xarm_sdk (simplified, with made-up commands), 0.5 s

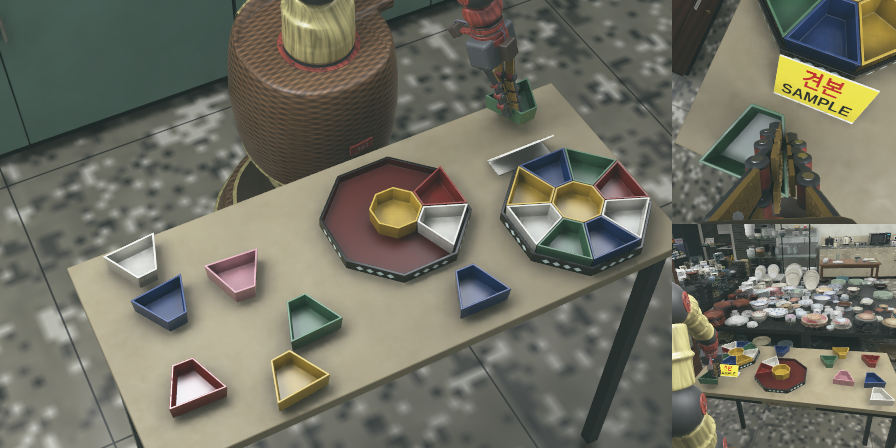R 490 141 864, 30 15 -94, 30 -95 -5, 3. Camera 1572 -971 2439, -51 34 -79, 56 83 -1
arm.set_servo_cartesian([490.3, 141.2, 863.9, -176.9, -19.4, 16.7])
arm.set_gripper_position(19)

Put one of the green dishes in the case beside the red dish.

arm.set_servo_cartesian([488.4, 59.5, 913.3, -176.9, -19.4, 3.5])
arm.set_gripper_position(0)
